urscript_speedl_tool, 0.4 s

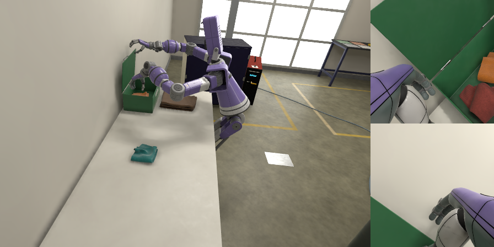R -388 582 1989, -79 56 -25, -53 -83 -17, 50, tips 15 14 124, 21 79 125, 4 79 125, -12 80 122. L -288 763 1619, 0 100 0, 94 0 -34, 55, tips 15 -12 124, 21 -82 125, 4 -82 125, -12 -82 121. Base. Camera 991, 5 54 84, 100 -9 0

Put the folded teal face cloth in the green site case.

speedl(in_tool([0.000, 0.000, 0.000, 0.00, 0.00, 0.00]), a=5) # right
rq_move(124) # right
set_thumb([0.000, 0.000, 0.000]) # right
set_index([0.000, 0.000, 0.000]) # right
set_middle([0.000, 0.000, 0.000]) # right
set_ring([0.000, 0.000, 0.000]) # right
speedl(in_tool([-0.127, 0.046, 0.047, 0.00, 0.00, 0.17]), a=5) # left
rq_move(109) # left
set_thumb([0.000, 0.000, 0.000]) # left
set_index([0.000, 0.000, 0.000]) # left
set_middle([0.000, 0.000, 0.000]) # left
set_ring([0.000, 0.000, 0.000]) # left
set_base([0.000, 0.000, 0.000])
